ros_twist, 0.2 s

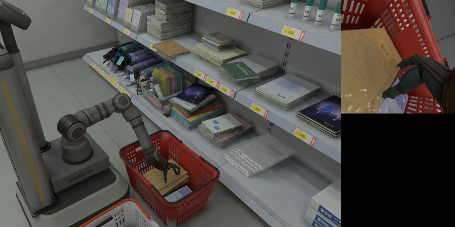R 461 -223 144, 1 -21 -98, 99 11 -2, 73, tips 13 -3 105, 17 82 106, 3 84 105. Base. Camera -280 -1179 1378, 51 66 -56, 79 -61 0

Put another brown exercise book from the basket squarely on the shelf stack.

twist: {linear: {x: -0.004, y: 0.102, z: 0.018}, angular: {x: -0.10, y: 0.30, z: 1.06}}
gripper: {position: 0.054}
thumb: {thumb_x: -0.005, thumb_y: 0.016, thumb_z: -0.001}
index: {index_x: 0.000, index_y: -0.009, index_z: -0.002}
middle: {middle_x: 0.000, middle_y: -0.031, middle_z: 0.000}
cmd_vel: {linear: {x: 0.000, y: 0.000}, angular: {z: 0.00}}
